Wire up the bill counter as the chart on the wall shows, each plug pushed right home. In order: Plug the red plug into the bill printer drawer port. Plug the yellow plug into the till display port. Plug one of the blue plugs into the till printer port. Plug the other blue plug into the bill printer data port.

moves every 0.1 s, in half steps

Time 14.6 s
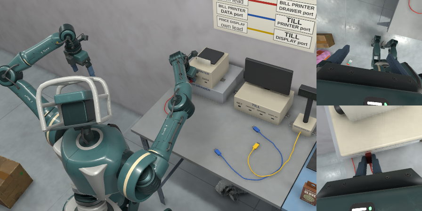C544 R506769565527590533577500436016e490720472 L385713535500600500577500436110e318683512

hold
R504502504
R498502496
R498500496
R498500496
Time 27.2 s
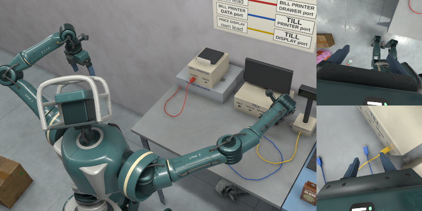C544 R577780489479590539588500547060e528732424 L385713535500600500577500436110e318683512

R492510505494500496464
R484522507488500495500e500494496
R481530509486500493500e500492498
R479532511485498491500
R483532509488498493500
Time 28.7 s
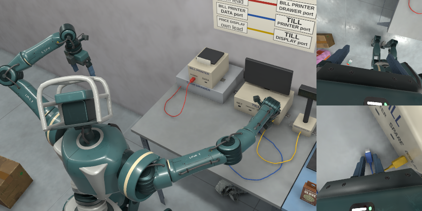C544 R571796494486596526588500547019e528735425 L385713535500600500577500436110e318683512

hold
hold
hold
hold
R500480500500502500500
R496460500500506500500
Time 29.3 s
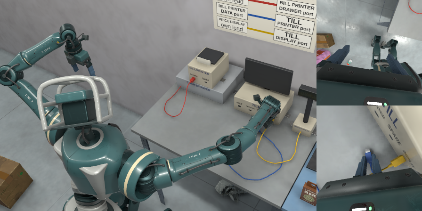C544 R571793494486596526589500546016e528735425 L385713535500600500577500436110e318684512

R482452499500524500500
R466460500500544500500e508462439
R456470501500556500500
R454478503500560502500
R461488511500560502500
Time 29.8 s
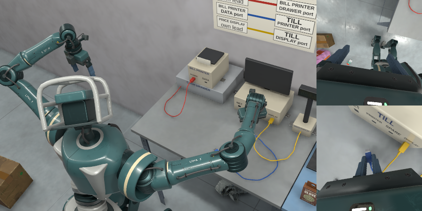C544 R561785495500596530600500502016e529726411 L385713535500600500577500436110e318684512

R467498518500560502500
R476508532500562500500e495482516
R484516539500562500500e495486540
R491518543502558500500e493490547
R495520540502552500500e491494551
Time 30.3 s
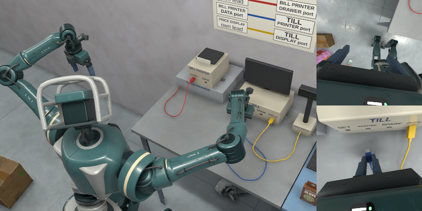C544 R556788504516595525585500448016e528722418 L385713535500600500577500436110e318683512

R504514538502536502500e491502551
R514508535500518502500e489504547
R514502523500508500500e492502529
R507500512e497504512
hold
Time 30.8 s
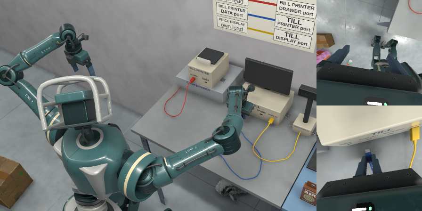C544 R558790511519595523577500437016e526723427 L385713535500600500577500436110e318684512

R502500502
hold
hold
hold
R514498503
R526498506502500498500
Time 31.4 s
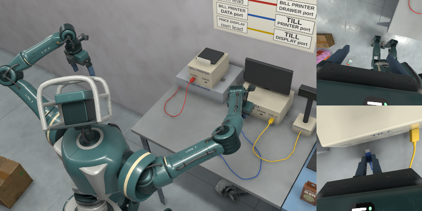C544 R560789511519595523577500437016e526723428 L385713535500600500577500436110e318684512

R524498506
R516498507502502498500
R510500507
R507500508
R507500508
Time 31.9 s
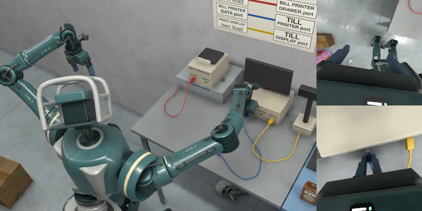C544 R564789513520595524577500436016e525725431 L385713535500600500577500436110e318684512

R507500508
R509500511
R511502515
R515502517
R517502519
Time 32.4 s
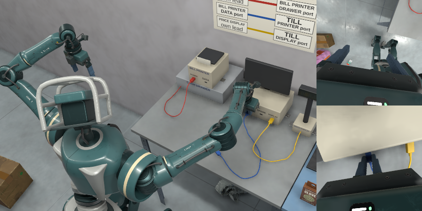C544 R566789515520595523577500436016e524726435 L385713535500600500577500436110e318684512

R513502515
hold
hold
R506502504
R500502498
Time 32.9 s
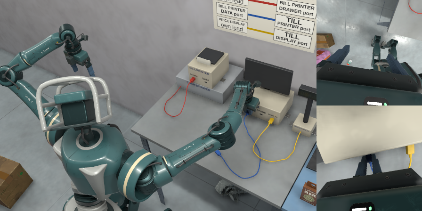C544 R566789515520595523577500436016e524727436 L385713535500600500577500436110e318684512

R498502496504500498500
hold
hold
R500502498498500502512
R500502500
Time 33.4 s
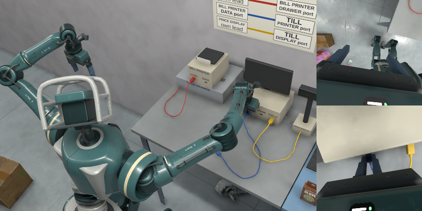C544 R566789515520595525577500436020e524726434 L385713535500600500577500436110e318684512

R500500500500500500500
hold
hold
hold
R495484492500500500512
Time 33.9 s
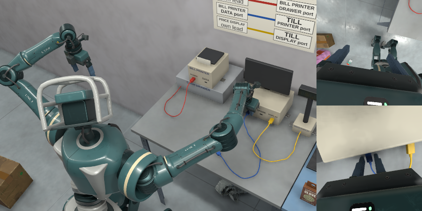C544 R566789515520595524577500436028e524726434 L385713535500600500577500436110e318684512

R487466483500498500500e504470474
R476450467500492500500
R465448452502484500520
R458462433504468498500
R453480421504454496500
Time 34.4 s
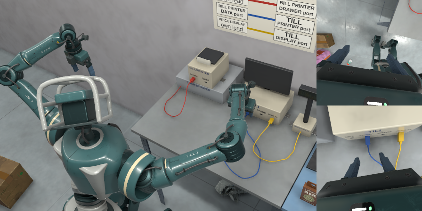C544 R557778502517594530587500451060e527719417 L385714535500600500577500436110e318683512

R448490415504446498500
R446494415504446498500e499514390
R446492415504446500500e491518394
R446492413504448500500e485526399
R448494413504450500500e480532405
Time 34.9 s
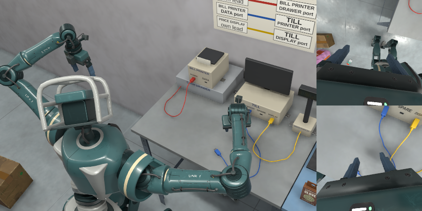C544 R542775478501592539600499499060e526724386 L385713535500600500577500436110e318683512

R446496413504450502500e474534411
R449500419504452502500
R451506431504454502500
R463522462502464502500
R479532491502474502500
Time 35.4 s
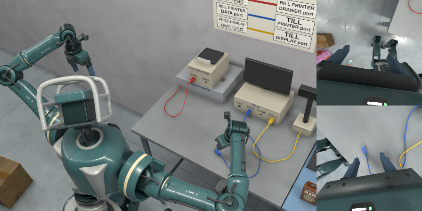C544 R529778462484590540592499538060e520732368 L385713535500600500577500436110e318683512

R492526505
R496514502500496500500
hold
R500502500
hold
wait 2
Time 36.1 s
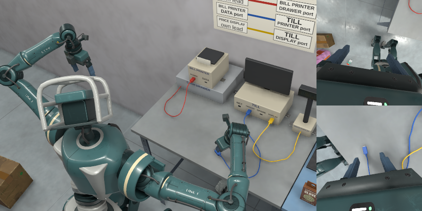C544 R529781463482590540591499541060e520733368 L385713535500600500577500436110e318683512

R492514505498500500467
R483532511
R477544514
R475548514
R481540513
